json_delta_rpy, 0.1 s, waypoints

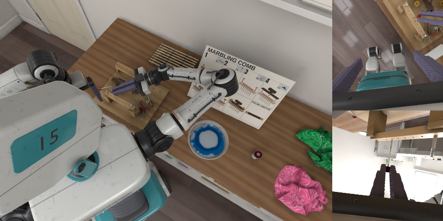R 391 -191 161, 27 93 -26, -96 28 0, 11. L 301 -53 313, 0 0 -100, 0 -100 0, 128. Base. Camera -125 -171 993, 34 -20 -92, -51 -86 0

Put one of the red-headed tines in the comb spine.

{"right": {"position": {"x": 0.9, "y": -0.5, "z": -5.0}, "rotation": {"roll": 0.1, "pitch": 0.0, "yaw": -0.1}, "grip": 0.06}, "left": {"position": {"x": -0.3, "y": -0.5, "z": 0.0}}}
